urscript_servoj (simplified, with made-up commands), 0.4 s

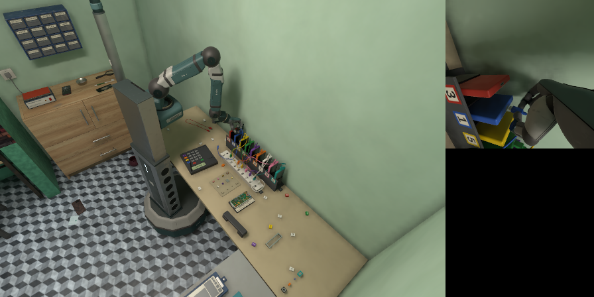R joints 43 53 130 -58 -53, 400 -341 183, -1 -65 -76, 100 -6 5, 0, tips 18 36 107, 18 58 108, 6 45 63. Torso joints 806. Base. Camera -541 -1028 1249, 51 46 -73, 68 -73 1
servoj([0.7494, 0.9278, 2.2724, -1.0091, -0.9169])
rq_move(254)
set_thumb([0.018, 0.036, 0.107])
set_index([0.018, 0.058, 0.108])
set_middle([0.006, 0.045, 0.063])
set_torso([0.806])
set_base([0.000, 0.000, 0.0000])

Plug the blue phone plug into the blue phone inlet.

servoj([0.7396, 0.9323, 2.2794, -1.0206, -0.9098])
rq_move(255)
set_thumb([0.019, 0.048, 0.100])
set_index([0.021, 0.047, 0.101])
set_middle([0.006, 0.045, 0.062])
set_base([0.000, 0.000, -0.0003])
